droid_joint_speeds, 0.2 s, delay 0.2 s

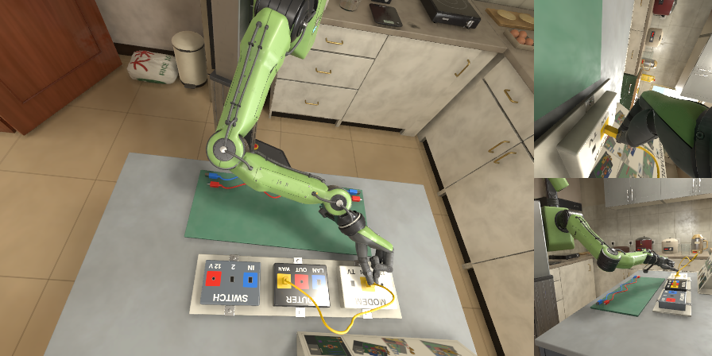R joints -6 54 98 -35 -14, 529 -537 929, 40 -80 -44, 89 45 0, 0, tips 14 41 125, 16 54 126, 6 44 70, -10 41 63. Torso joints 707. Base. Camera 252 -754 1538, -11 50 -86, 91 40 12

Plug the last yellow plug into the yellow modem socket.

[0.07, -0.06, -0.13, 0.07, -0.08, 1.00, 0.000, 0.000, 0.000, 0.000, 0.000, 0.000, 0.000, 0.000, 0.000, 0.000, 0.000, 0.000, 0.000, 0.000, 0.000, 0.00]
